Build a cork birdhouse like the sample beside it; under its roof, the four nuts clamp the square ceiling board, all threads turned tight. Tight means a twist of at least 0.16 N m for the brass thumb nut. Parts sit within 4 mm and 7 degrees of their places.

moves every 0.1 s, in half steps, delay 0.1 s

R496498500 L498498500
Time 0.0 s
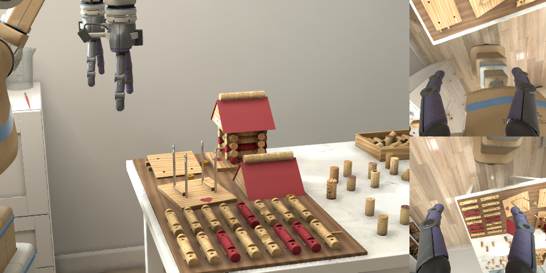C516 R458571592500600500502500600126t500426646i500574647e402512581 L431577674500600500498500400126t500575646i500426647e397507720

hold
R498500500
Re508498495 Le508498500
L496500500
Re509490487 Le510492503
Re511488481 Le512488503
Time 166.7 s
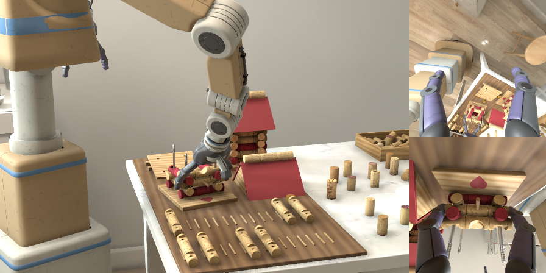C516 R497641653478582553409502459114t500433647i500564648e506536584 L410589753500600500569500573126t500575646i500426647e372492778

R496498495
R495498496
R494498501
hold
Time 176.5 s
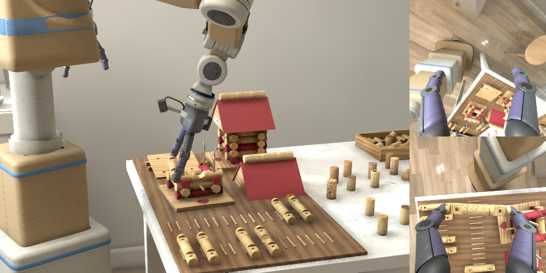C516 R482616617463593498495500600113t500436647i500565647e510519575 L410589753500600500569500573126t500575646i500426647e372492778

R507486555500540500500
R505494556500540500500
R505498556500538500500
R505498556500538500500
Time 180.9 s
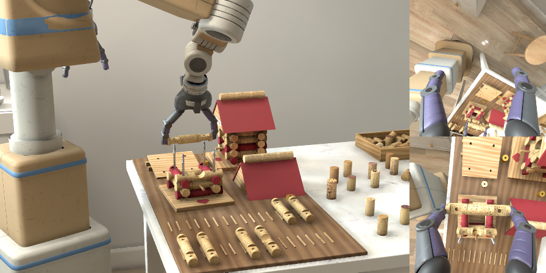C516 R488618670489593535595500531113t500436647i500565647e509533596 L410589753500600500569500573126t500575646i500426647e372492778

R497508498
R500508497
hold
R498500499
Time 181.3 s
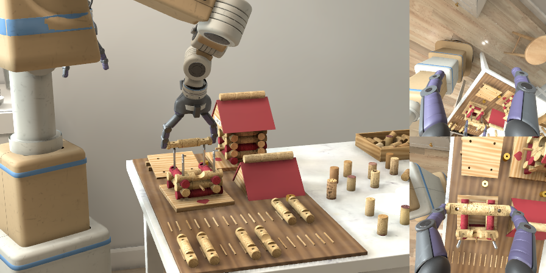C516 R488621670489593535595500531113t500436647i500565647e508534596 L410589753500600500569500573126t500575646i500426647e372492778

hold
hold
R498514499
R498532499
R500544497e490520507
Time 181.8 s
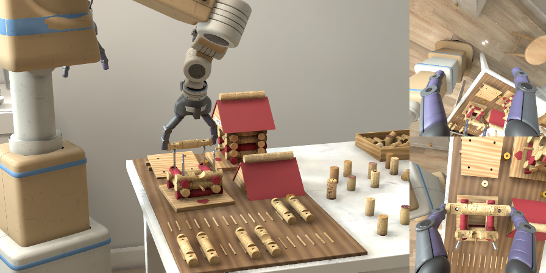C516 R488623671489593535595500531113t500436647i500565647e507536597 L410589753500600500569500573126t500575646i500426647e372492778

R500546497e490520507
R497542498e488520509
R498534499e490518507
R500526497e492514507
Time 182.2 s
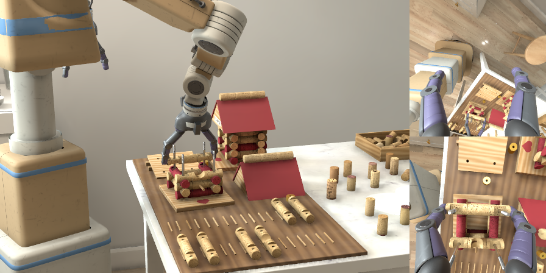C516 R488633670489593535595500531113t500436647i500565647e505540599 L410589753500600500569500573126t500575646i500426647e372492778

R500516497
hold
hold
R500508497501500498500
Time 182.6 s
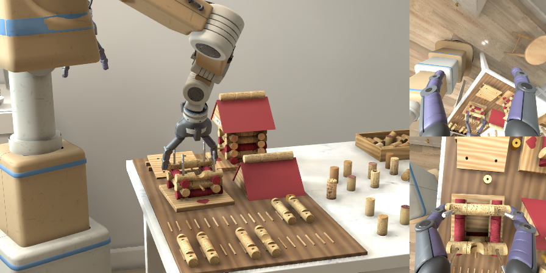C516 R488635671488593536595501531113t500436646i500565647e505541599 L410589753500600500569500573126t500575646i500426647e372492778

R500506497
R498500496
R498494496
R498494499
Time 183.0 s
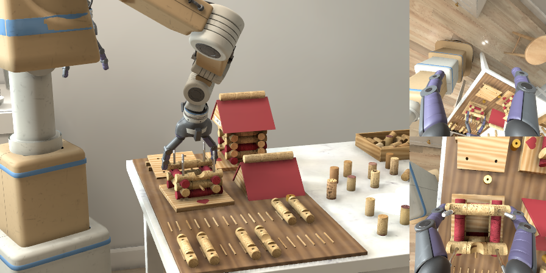C516 R488634670488593536595501531113t500436646i500565647e505541598 L410589753500600500569500573126t500575646i500426647e372492778

R499496502
R500496500
hold
R499498494
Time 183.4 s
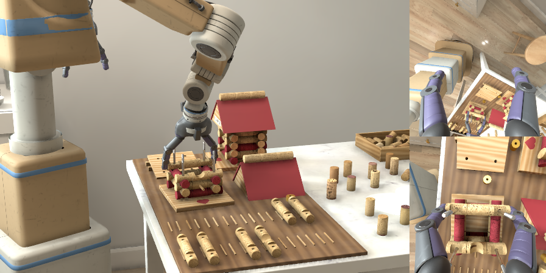C516 R489634671488593536595500531113t500436646i500565647e505541598 L410589753500600500569500573126t500575646i500426647e372492778

hold
R495498496
R496498499
R497498500
